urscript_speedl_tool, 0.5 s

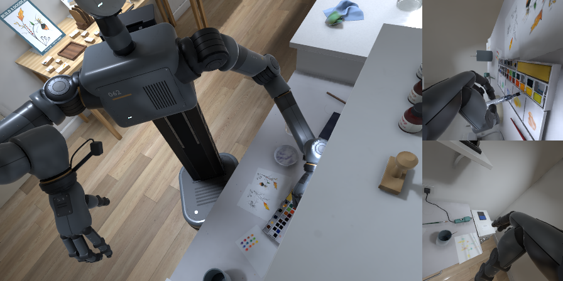R -369 538 154, 0 100 0, 17 0 -98, 96, tips 17 -13 122, 29 106 123, 6 107 125, -18 107 121. L 142 994 301, 26 66 -71, 87 15 46, 1, tips 18 -33 108, 25 -57 109, 6 -44 69, -13 -41 62. Base. Camera 1796, -19 82 54, 98 22 0

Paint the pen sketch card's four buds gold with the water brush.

speedl(in_tool([0.000, 0.000, 0.000, 0.00, 0.00, 0.00]), a=5) # right
rq_move(0) # right
set_thumb([0.000, 0.000, 0.000]) # right
set_index([0.000, 0.000, 0.000]) # right
set_middle([0.000, 0.000, 0.000]) # right
set_ring([0.000, 0.000, 0.000]) # right
speedl(in_tool([0.004, 0.010, -0.002, 0.00, 0.00, 0.00]), a=5) # left
rq_move(254) # left
set_thumb([0.000, 0.000, 0.000]) # left
set_index([0.000, 0.000, 0.000]) # left
set_middle([0.000, 0.000, 0.000]) # left
set_ring([0.000, 0.000, 0.000]) # left
set_base([0.000, 0.000, 0.000])
